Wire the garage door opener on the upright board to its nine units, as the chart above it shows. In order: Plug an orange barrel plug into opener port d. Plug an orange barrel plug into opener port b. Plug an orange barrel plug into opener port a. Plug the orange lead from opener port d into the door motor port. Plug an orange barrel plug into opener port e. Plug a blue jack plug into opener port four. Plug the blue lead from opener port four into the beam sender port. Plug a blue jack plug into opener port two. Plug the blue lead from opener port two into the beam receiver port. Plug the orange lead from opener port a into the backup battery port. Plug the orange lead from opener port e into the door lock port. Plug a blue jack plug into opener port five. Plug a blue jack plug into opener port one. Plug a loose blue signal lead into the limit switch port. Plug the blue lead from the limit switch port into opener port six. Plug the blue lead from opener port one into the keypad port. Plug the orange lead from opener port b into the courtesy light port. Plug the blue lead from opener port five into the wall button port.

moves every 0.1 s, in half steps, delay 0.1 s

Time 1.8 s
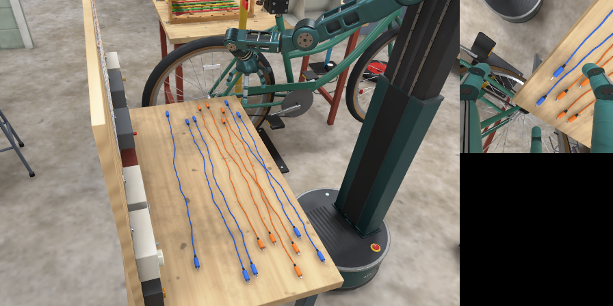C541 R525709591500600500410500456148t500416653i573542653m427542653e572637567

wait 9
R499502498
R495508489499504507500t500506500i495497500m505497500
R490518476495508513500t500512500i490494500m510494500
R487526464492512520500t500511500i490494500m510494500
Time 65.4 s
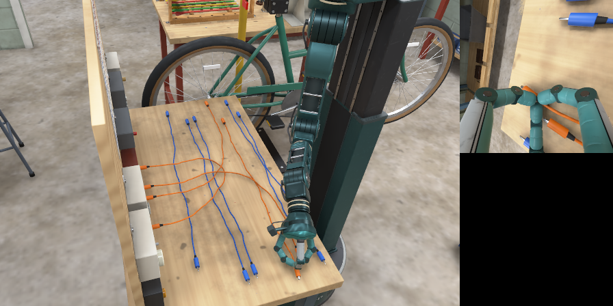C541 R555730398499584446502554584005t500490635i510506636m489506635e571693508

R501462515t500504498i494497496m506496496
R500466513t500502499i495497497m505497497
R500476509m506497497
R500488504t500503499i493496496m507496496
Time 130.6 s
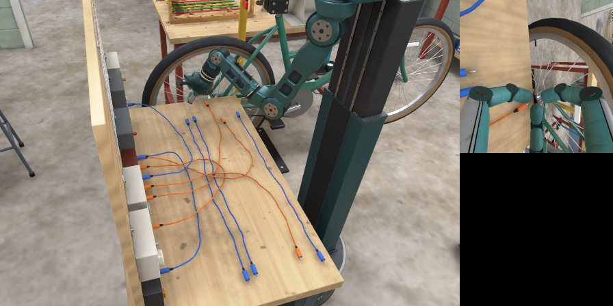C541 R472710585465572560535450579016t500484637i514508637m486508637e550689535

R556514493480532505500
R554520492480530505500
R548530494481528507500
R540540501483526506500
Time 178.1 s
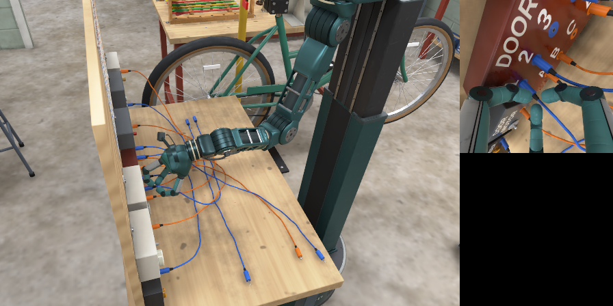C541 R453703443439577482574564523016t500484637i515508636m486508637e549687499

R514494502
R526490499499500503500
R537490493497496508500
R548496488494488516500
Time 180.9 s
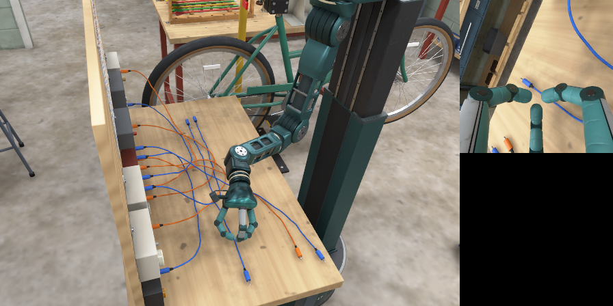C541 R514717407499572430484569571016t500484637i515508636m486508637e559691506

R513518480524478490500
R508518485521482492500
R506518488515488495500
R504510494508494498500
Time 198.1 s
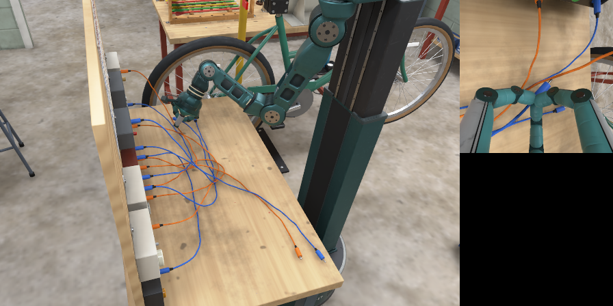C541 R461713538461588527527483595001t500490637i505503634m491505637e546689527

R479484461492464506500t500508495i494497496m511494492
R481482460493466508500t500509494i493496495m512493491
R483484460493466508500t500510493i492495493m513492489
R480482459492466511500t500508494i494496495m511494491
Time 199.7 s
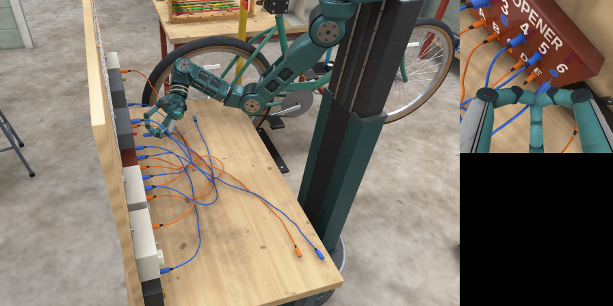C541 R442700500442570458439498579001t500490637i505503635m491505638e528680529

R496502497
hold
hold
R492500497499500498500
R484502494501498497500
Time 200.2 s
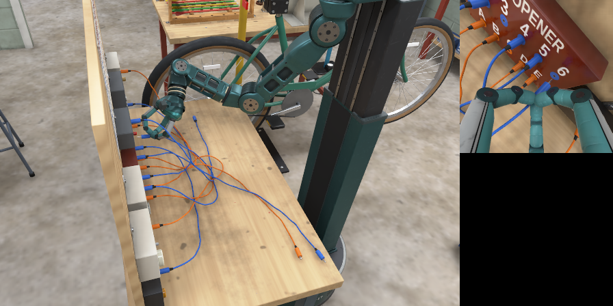C541 R442701500443570457438498579001t500490637i505503635m491505638e526679529

R485504496
R491508500
R492508502
R492506502
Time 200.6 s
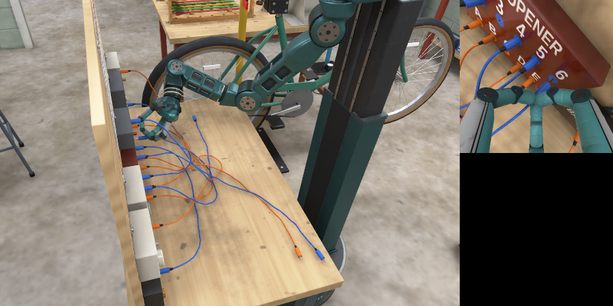C541 R439702499444571457438498578001t500490637i505503635m491505638e523677529

R491504500
R489502496
R484498494
R479494493m512493490
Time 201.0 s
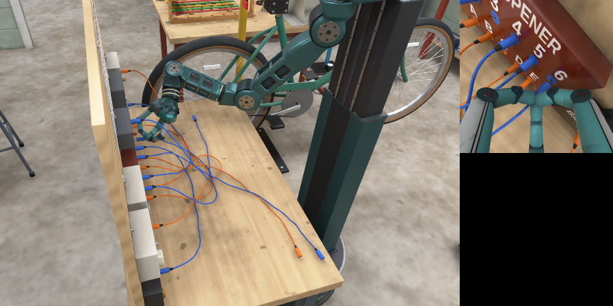C541 R437703499444571457438498578001t500490637i505503635m491505638e522676529

R473496491t500510492i492495493m513492489
R473498491t500511492i491495492m515492488
R476498492i490494492
hold
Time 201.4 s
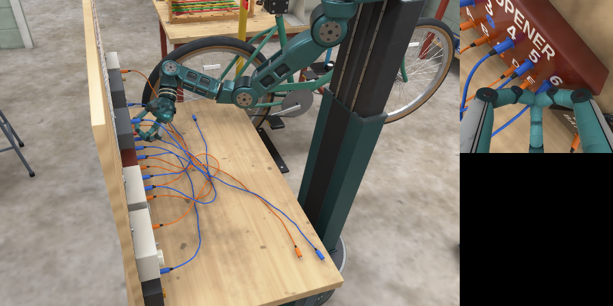C541 R434702498444571457438499578001t500490637i505503634m491505638e519673528

R492500497
R500500500
R505500502
R511500504
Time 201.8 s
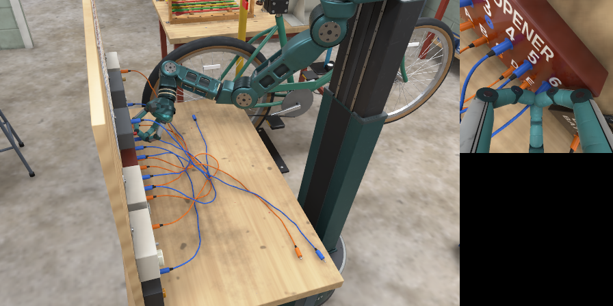C541 R434702498444571457438498578001t500490637i505503634m491505638e520674528

R512500503t500509494i493496495m512493491
Rt500510493i492495494m513493490
R508500503t500511492i490494492m514492488
Rt500512491i489494491m516491487
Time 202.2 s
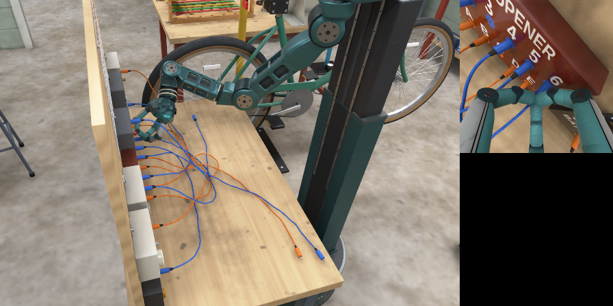C541 R435703498444571457438498578000t500490638i505503635m491505638e521675528

Rm515491487
Rt500507493i494496494m511494490
Rt500499496i502501498m502499495
Rt500494499i508505501m495503498
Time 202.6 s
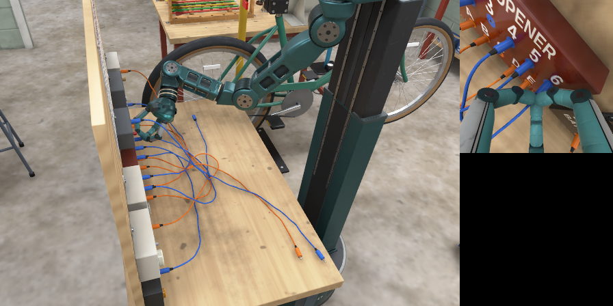C541 R435703498444571457438498578000t500490638i505503635m492505638e521675528

Rt500493500i509505502m494503499
hold
Rt500498500
hold
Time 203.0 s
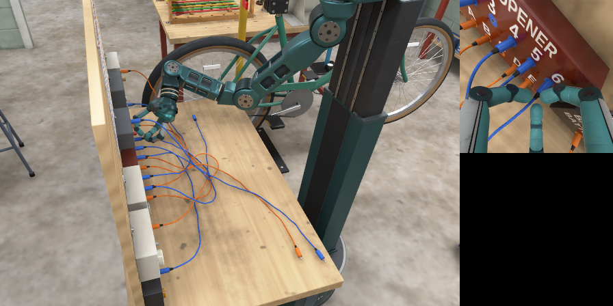C541 R436702498444571457438498578015t500483637i513508636m486508636e521675528

hold
hold
R502498499
R505492502500502500500
R510488506500504500500
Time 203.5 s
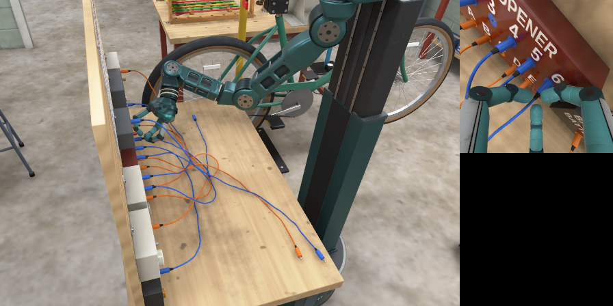C541 R436702498444571457438498578016t500483636i514508637m486508637e521675528

R516484515502508499500
R524484522503512496500
R529490533506520495500
R533500540511528490500
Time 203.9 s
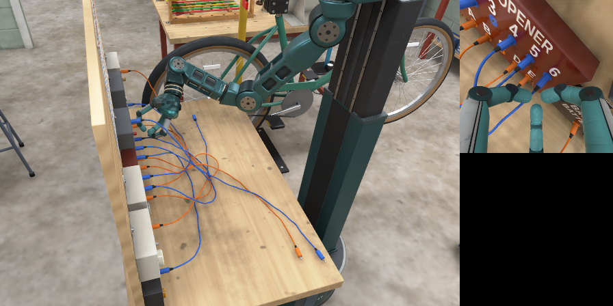C541 R439699501442572461442498582016t500483636i514508637m486508637e525678529

R531508541512532488500
R529514542510532489500
R529518542510532489500
R528518540510532489500
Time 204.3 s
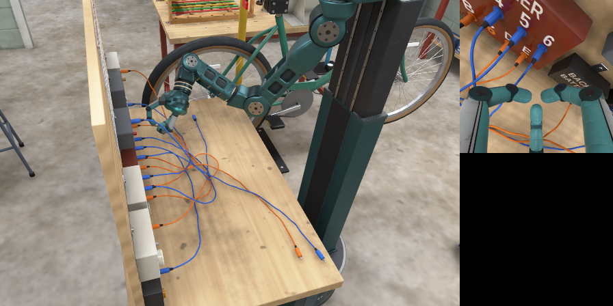C541 R446701511442579481462495592016t500483636i514508637m486508637e532682529

R526518541508532489500
R528518540508532489500
R528518540508532489500
R527518538507534492500
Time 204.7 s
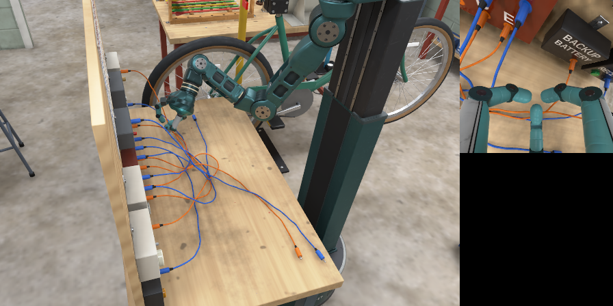C541 R452705521446584500485491598016t500483636i514508637m486508637e538686528

R530518539507534492500
R530518539507534492500
R530516539505534493500
R532516538506534495500
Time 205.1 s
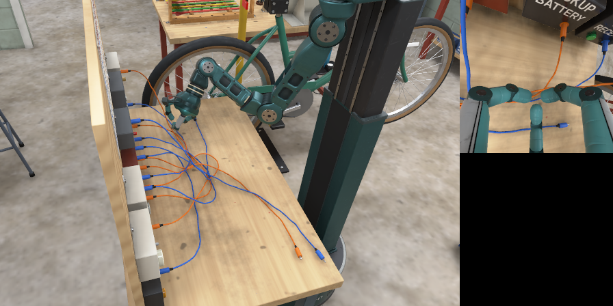C541 R459709530454587518510485598016t500483636i514508637m486508637e544688527

R532516538507534497500
R533516537506534495500
R533516537506534495500
R534516539507534497500
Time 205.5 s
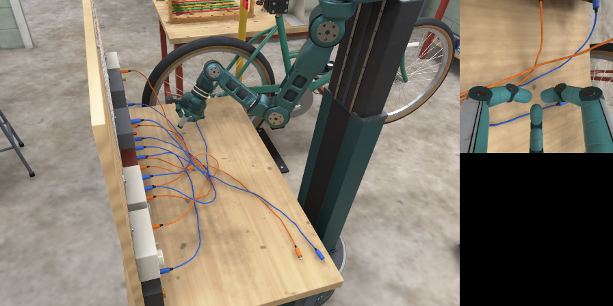C541 R466713539464588532534481592016t500483636i514508637m486508637e550690526

R534518539506536499500
R534520539507536501500
R535524541509534500500
R531526541509530500500
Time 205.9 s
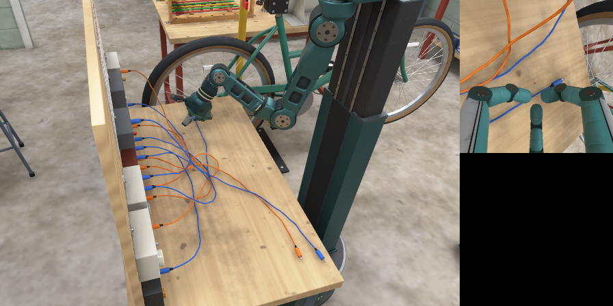C541 R474717548475586544557476578016t500483636i514508637m486508637e556692525

R521528534507520501500
R511528523504512500500
R505516511
hold
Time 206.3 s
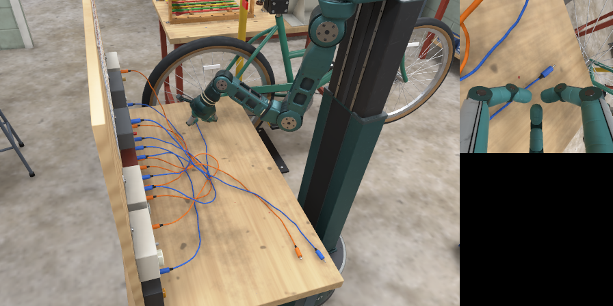C541 R479723556483584552570473566016t500483636i514508637m486508637e561693524

hold
hold
R491508518
R482516537
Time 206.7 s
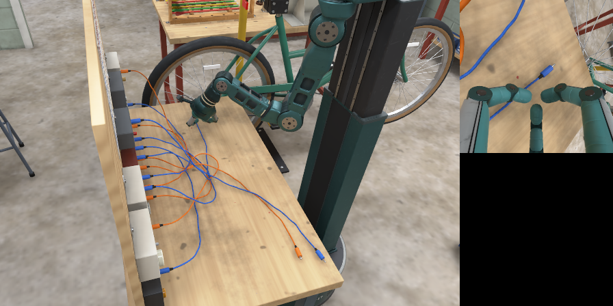C541 R479723557484584552570472566016t500483636i514508637m486508637e561693524

R480520541
R482522536
R488522526
R493520517
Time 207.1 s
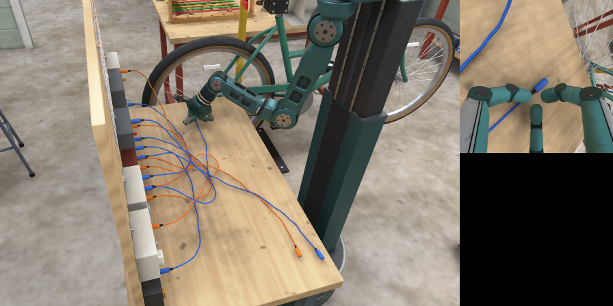C541 R475728565484584552570472566016t500483636i514508637m486508637e557692527

R495518509
R498516505t500503500i497498500m503499500
R499510503t500505500i495497500m504497500
R500506500t500505500
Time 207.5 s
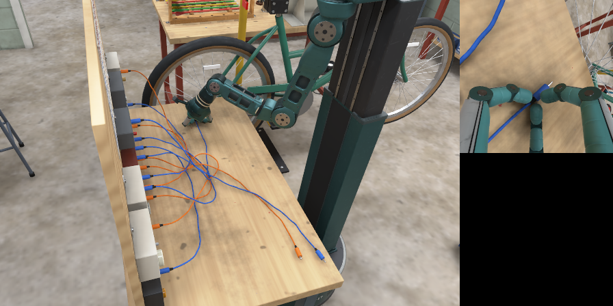C541 R474732567484584552570472566013t500485636i513507637m487508637e557692527

R502504499t500505500i495497500m505497500
R502506499t500504500i500500499m500500499
Rt500500499i499499499m502499499
Rt500503497i495497496m506497495
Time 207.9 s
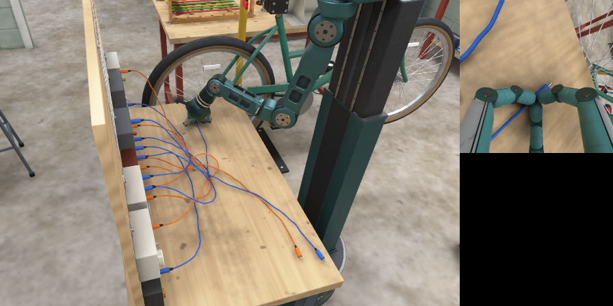C541 R474732567483583552570473566007t500490637i511506637m489507637e557692527

R500506500
R502504499i495497498
R501500497
R501492497t500504497m507496495
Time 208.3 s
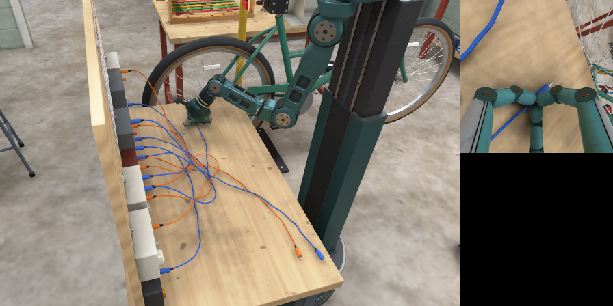C541 R474732567483584552570472566005t500489636i508505634m489506637e557692527

R502482495m508495494
R503474492t500505496i497499500
R503466488i495497497m508495494
R504462485t500506496m509495494
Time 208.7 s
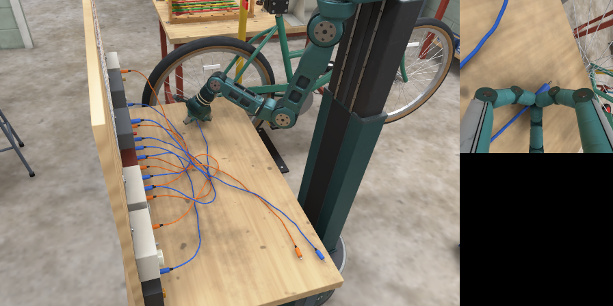C541 R475728566484584552570472566002t500490636i506503634m490506636e557692527

R503468488i495497496m509495493
R503476492
R502486495
hold
